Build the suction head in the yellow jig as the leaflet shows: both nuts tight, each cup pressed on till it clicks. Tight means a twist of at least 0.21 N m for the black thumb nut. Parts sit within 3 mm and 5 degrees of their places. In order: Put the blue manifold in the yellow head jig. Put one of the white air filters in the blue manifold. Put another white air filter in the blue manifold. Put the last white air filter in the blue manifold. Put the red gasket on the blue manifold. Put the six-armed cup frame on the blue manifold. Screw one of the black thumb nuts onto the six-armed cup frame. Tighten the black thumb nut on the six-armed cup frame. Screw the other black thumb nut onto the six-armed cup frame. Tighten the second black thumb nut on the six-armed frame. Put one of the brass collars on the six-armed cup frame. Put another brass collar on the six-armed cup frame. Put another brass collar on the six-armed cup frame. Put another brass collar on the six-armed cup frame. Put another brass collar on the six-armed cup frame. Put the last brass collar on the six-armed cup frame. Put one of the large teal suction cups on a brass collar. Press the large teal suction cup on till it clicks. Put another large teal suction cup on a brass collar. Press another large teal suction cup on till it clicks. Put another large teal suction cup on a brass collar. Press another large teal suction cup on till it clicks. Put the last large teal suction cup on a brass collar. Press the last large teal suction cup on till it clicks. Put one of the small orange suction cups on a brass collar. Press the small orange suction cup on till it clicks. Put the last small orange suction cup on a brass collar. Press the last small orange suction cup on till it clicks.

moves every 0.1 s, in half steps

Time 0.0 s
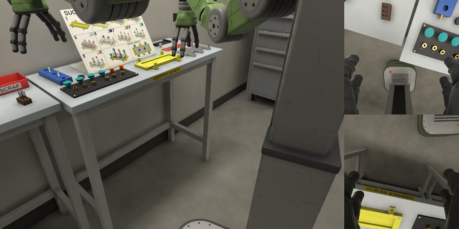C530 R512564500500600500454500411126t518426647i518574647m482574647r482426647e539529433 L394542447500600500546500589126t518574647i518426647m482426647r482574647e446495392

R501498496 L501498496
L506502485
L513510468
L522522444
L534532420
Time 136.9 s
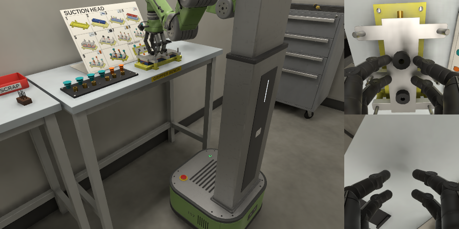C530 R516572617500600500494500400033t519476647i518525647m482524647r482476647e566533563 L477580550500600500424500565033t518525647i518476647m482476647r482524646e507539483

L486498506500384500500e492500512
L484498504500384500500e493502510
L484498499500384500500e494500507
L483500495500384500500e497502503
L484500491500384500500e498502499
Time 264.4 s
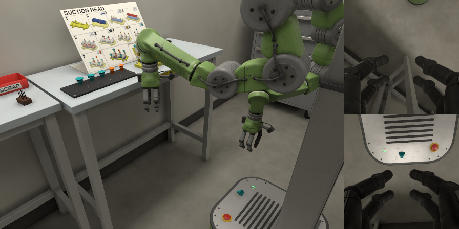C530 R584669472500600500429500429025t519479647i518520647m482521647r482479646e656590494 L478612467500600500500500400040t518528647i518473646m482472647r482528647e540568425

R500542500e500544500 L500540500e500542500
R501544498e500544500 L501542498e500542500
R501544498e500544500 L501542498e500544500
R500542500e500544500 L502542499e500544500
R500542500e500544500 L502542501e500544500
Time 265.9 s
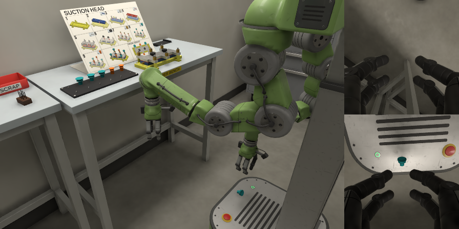C530 R584703472500600500429500429025t519479647i518520647m482521647r482479646e656625494 L478646467500600500500500400040t518528647i518473646m482472647r482528647e540602425

R500542500e500544500 L502542501e500544500
R501542498e500544500 L502542501e500544500
R500544500e500544500 L500544500e500544500
R500544500e500544500 L501542498e500542500
R502542501e500544500 L501542498e500542500
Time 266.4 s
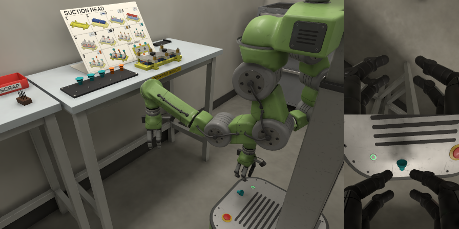C530 R584715472500600500429500429025t519479647i518520647m482521647r482479646e656637494 L478658467500600500500500400040t518528647i518473646m482472647r482528647e540614425

R502542499e500544500 L501542498e500544500
R501542498e500544500 L502542501e500544500
R500538500e500542500 L502536501e500540500
R500530500e502540501 L501530498e500536500
R502524501e502530501 L501522498e500528500
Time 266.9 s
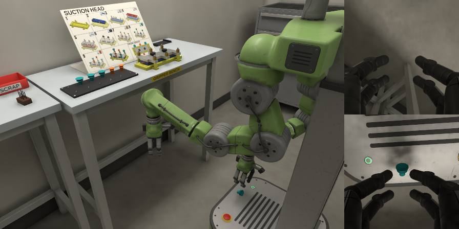C530 R584724472500600500429500429025t519479647i518520647m482521647r482479646e656648494 L478668467500600500500500400040t518528647i518473646m482472647r482528647e540624425

R500516500e500520500 L500516500e500518500
R500508500e498510499 L500508500e500508500
R500504500
hold
hold
R504506495t500496500i500505500m500504500r500496500
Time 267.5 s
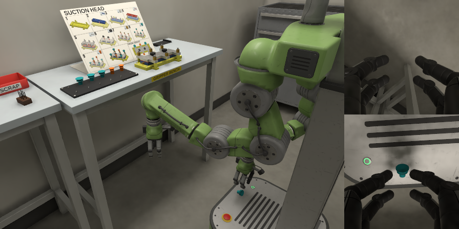C530 R584726472500600500429500429025t519479647i518521647m482521647r482479646e656651494 L478669467500600500500500400040t518528647i518473646m482472647r482528647e540627426

R507510492t500492500i500509500m500508500r500492500
R507516490i500508500
R510520488500502500500
R513528485
R513532485
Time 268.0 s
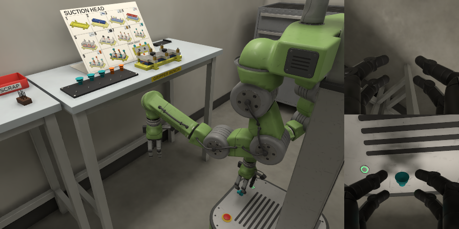C530 R586732469500600500429500430042t519471647i518529647m482529647r482471646e656651497 L478669467500600500500500400040t518528647i518473646m482472647r482528647e540627426

R507534490500500500500
R506536495
R502536499
R501532498
R500526500
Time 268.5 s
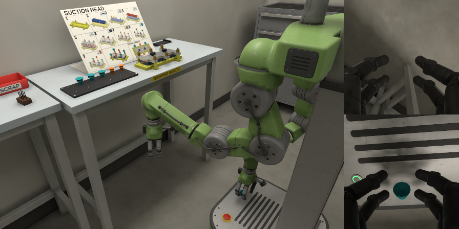C530 R587740467500600500429500430042t519471647i518529647m482529647r482471646e653652497 L478669467500600500500500400040t518528647i518473646m482472647r482528647e540627426

R500520500
R500514500
R502508501
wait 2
R501500498
hold
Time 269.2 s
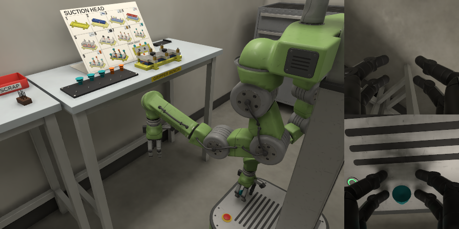C530 R587743467500600500429500430042t519471647i518529647m482529647r482471646e652653497 L478669467500600500500500400040t518528647i518473646m482472647r482528647e540627426

Rt500503500i500497500m500497500r500502500
Rt500509500i500491500m500491500r500508500
Rt500512500i500488500m500488500r500512500
Rt500506500i500490500m500493500r500511500
Rt500505500m500498500r500501500
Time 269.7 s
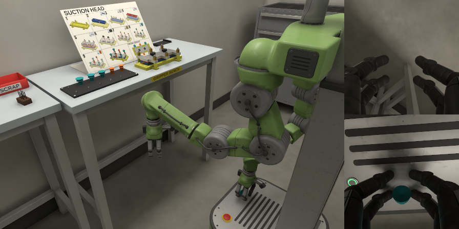C530 R587743467500600500429500430021t519481647i518518647m482521647r482479647e652653497 L478669467500600500500500400040t518528647i518473646m482472647r482528647e540627426

Rt500502499i500498499m500495498r500504499
Rt500505498i500495498m500491497r500508497
Rt500504498i500495498m500491497
hold
hold
hold
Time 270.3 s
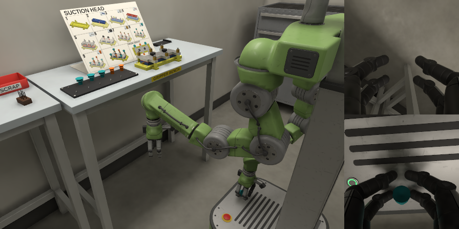C530 R587743467500600500429500430010t519487645i518512645m482519646r482480646e652653497 L478669467500600500500500400040t518528647i518473646m482472647r482528647e540627426

hold
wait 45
R500496500
R499492502
R499484502
R499478502
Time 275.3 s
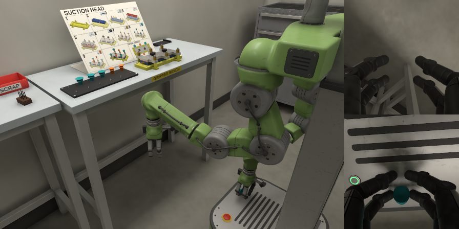C530 R587741468500600500429500430010t519487645i518512645m482519646r482480646e653652497 L478669467500600500500500400040t518528647i518473646m482472647r482528647e540627426

R498470501
R495464503
R497460503
R499460502
R498460501
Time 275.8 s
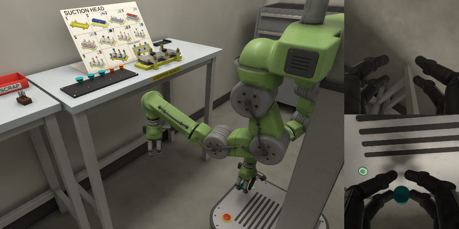C530 R586731468500600500429500430009t519487645i518512645m482519646r482480646e655651497 L478669467500600500500500400040t518528647i518473646m482472647r482528647e540627426

R498466501
R495472503
R498480501
R500488500
hold
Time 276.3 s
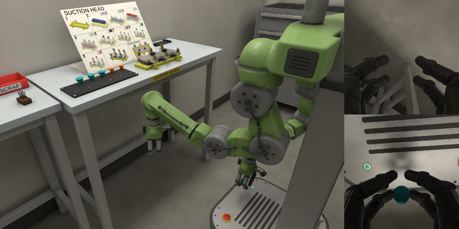C530 R586726469500600500429500430009t519487645i518512645m482519646r482480646e656650497 L478669467500600500500500400040t518528647i518473646m482472647r482528647e540627426

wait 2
R500498500
R500494500 L502492501
R500488500e500486500 L502486501e500488500
R500480500e500476500 L501478498e500480500
R501474498e500470500 L501472498e500472500
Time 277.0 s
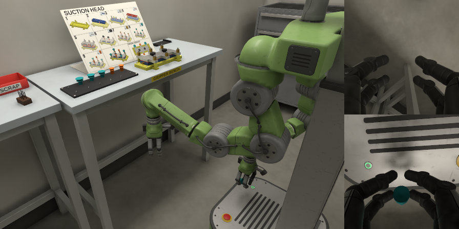C530 R585724469500600500429500430009t519487645i518512645m482519646r482480646e656648497 L478667467500600500500500400040t518528647i518473646m482472647r482528647e540624426

R502468499e500468500 L501468498e500468500
R502460501e500462500 L500460500e500460500
R500454500e500456500 L500454500e500456500
R500450500e500454500 L502448501e500452500
R500444500e502454501 L502444499e500448500
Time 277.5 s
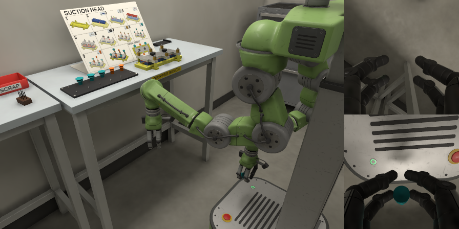C530 R585712469500600500429500430009t519487645i518512645m482519646r482480646e656638497 L478656467500600500500500400040t518528647i518473646m482472647r482528647e539614426

R500448500e502454501 L502448499e500450500
R501452498e500454500 L500452500e500454500
R501456498e500454500 L500454500e500456500
R500454500e500454500 L500452500e500454500
R500454500e500454500 L501452498e500454500
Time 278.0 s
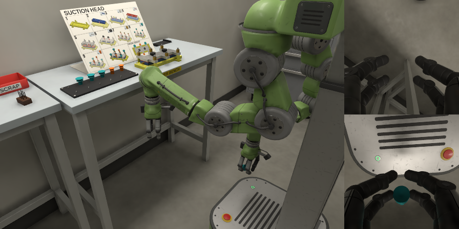C530 R585699469500600500429500430009t519487645i518512645m482519646r482480646e656626497 L478643467500600500500500400040t518528647i518473646m482472647r482528647e539601426

R500454500e500454500 L501454498e500454500
R502454499e500454500 L502454499e500454500
R502452499e500454500 L502452501e500454500
R500452500e500454500 L502452501e500454500
R500456500e500454500 L500454500e500456500
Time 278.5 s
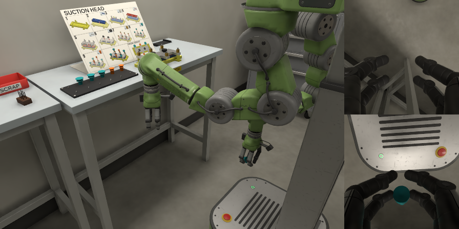C530 R585687469500600500429500430009t519487645i518512645m482519646r482480646e656613497 L478631467500600500500500400040t518528647i518473646m482472647r482528647e539589426

R500454500e500454500 L501454498e500454500
R502452499e500454500 L501452498e500454500
R501454498e500454500 L502454499e500454500
R500454500e500454500 L500452500e500454500
R500456500e500454500 L500454500e500454500
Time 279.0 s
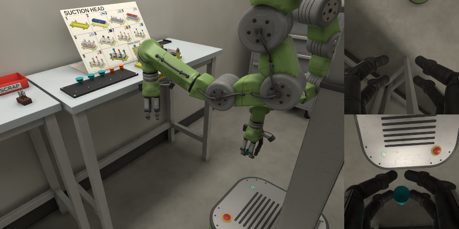C530 R585675469500600500429500430009t519487645i518512645m482519646r482480646e656601497 L478619467500600500500500400040t518528647i518473646m482472647r482528647e539577426

R502454501e500454500 L501454498e500454500
R502456499e500454500 L502456499e500456500
R501454498e500454500 L502454499e500456500
R500452500e500454500 L502452501e500454500
R500452500e500454500 L500452500e500452500
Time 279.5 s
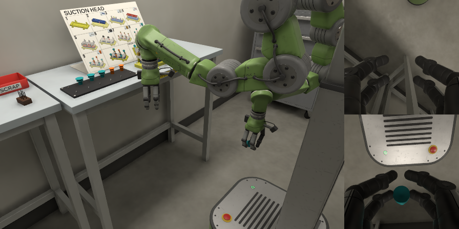C530 R585663469500600500429500430009t519487645i518512645m482519646r482480646e656589497 L478607467500600500500500400040t518528647i518473646m482472647r482528647e539565426

R502452501e500454500 L501452498e500452500
R501454498e500454500 L501452498e500454500
R501454498e500454500 L502454499e500456500
R501456498e500454500 L502454501e500456500
R502454501e500454500 L502454501e500454500
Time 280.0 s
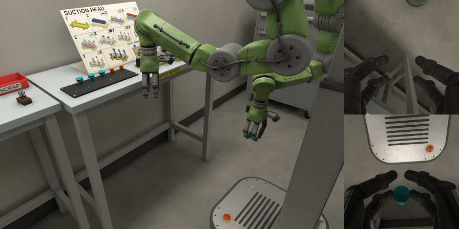C530 R585651469500600500429500430009t519487645i518512645m482519646r482480646e656577497 L478595467500600500500500400040t518528647i518473646m482472647r482528647e539553426

R502452501e500454500 L501452498e500452500
R500454500e500454500 L501452498e500454500
R501456498e500454500 L501454498e500456500
R501456498e500454500 L502454501e500456500
R502454499e500454500 L502454499e500454500
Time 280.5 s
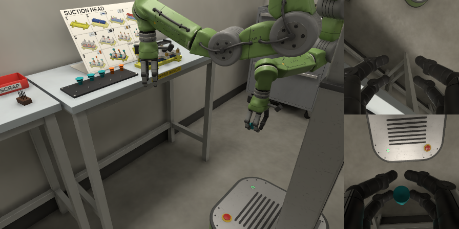C530 R585639469500600500429500430009t519487645i518512645m482519646r482480646e656565497 L478583467500600500500500400040t518528647i518473646m482472647r482528647e539541426

R502452501e500454500 L502452499e500452500
R500454500e500454500 L501456498e500454500
R500460500e498456499 L500460500e500458500
R501466498e498458499 L501466498e500462500
R501474498e500468500 L502474499e502472499
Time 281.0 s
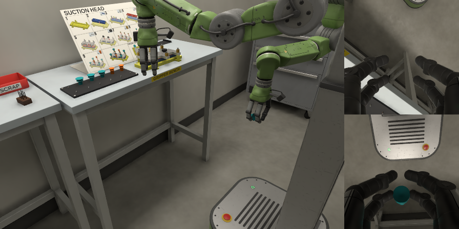C530 R585628469500600500429500430009t519487645i518512645m482519646r482480646e656553497 L477572467500600500500500400040t518528647i518473646m482472647r482528647e539530426

R501480498e500478500 L502480499e500480500
R502486501e500488500 L502486499
hold
hold
hold
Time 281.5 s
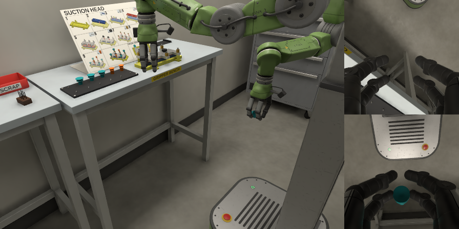C530 R585626469500600500429500430009t519487645i518512645m482519646r482480646e656550497 L478569467500600500500500400040t518528647i518473646m482472647r482528647e540527425

B503500500
L500498500 B511500500
B523500500
B536500500
B546500500
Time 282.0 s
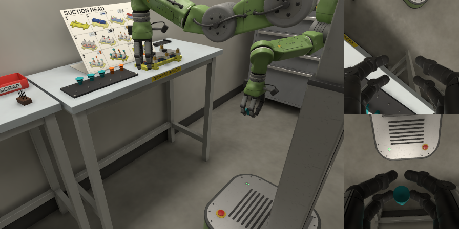C530 R578626476500600501429500430009t519487645i518512645m482519646r482480646e650550503 L471569473500600501500501400040t518528647i518473646m482472647r482528647e533527431

B552500500
B556500500
B556500499
B553500499
B546500500
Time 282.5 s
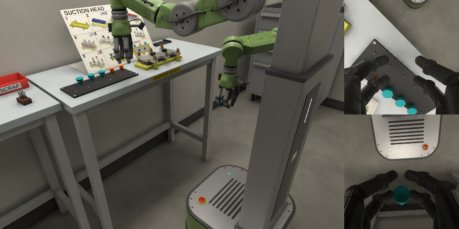C530 R557626496500600500428500430009t519487645i518512645m482519646r482480646e629550522 L449570494500600500500500400040t518528647i518473646m482472647r482528647e513527451

B537500500
B527500500
B515500500
hold
hold
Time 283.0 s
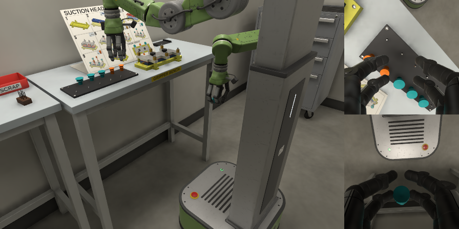C530 R550626503500600500428500430009t519487645i518512645m482519646r482480646e621550531 L442570501500600500500500400040t518528647i518473646m482472647r482528647e504527459

hold
hold
hold
hold
hold
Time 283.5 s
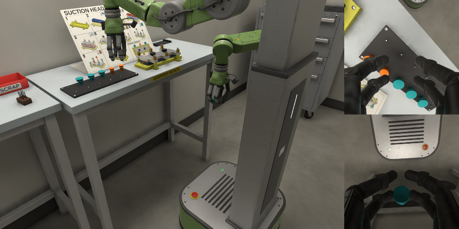C530 R550626503500600500428500430009t519487645i518512645m482519646r482480646e621550530 L442570501500600500500500400040t518528647i518473646m482472647r482528647e504527459

hold
hold
R502492501500496500500
R498484506500490500500
R495472511500482500500
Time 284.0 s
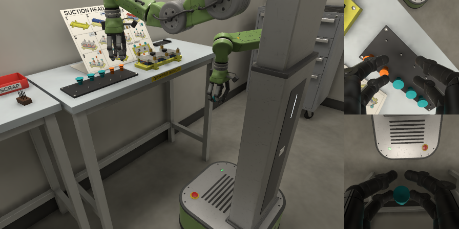C530 R550623503500600500432500427009t519487645i518512645m482519646r482480646e621550530 L442569500500600500500500400040t518528647i518473646m482472647r482528647e504527459

R494466513500476500500
R493456517500472500500
R491448522500466500500
R492440529501460498500
R490436535501454498500
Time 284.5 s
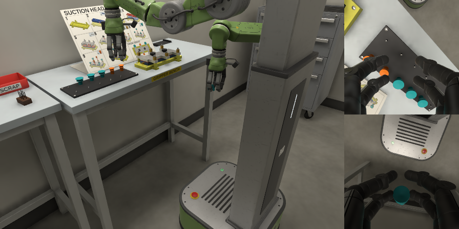C530 R548610510500600499457499410009t519487645i518512645m482519646r482480646e623548525 L442569501500600500500500400040t518528647i518473646m482472647r482528647e504527459

R487434538501452498500
R486434542501450498500
R485436544501450496500
R487440546501450496500
R487444546501450496500
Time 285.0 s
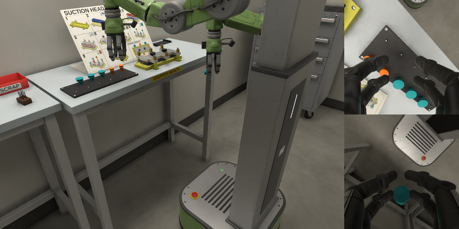C530 R544594521502600499501499400009t519487645i518512645m482519646r482480646e619545517 L442569501500600500500500400040t518528647i518473646m482472647r482528647e504527459

R484446547503448497500
R484450549504448495500
R486450550504450493500
R489450551505452491500
R489452553505450489500
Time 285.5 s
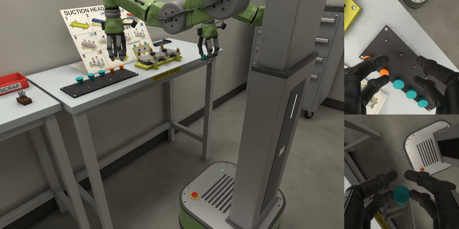C530 R540581534508600503544500410009t519487645i518512645m482519646r482480646e609537514 L442569501500600500500500400040t518528647i518473646m482472647r482528647e504527459

R491454554508450486500
R491454554512452487500
R490456555514454487500e469470508
R490460557517454486500
R490464557518454487500e472490509
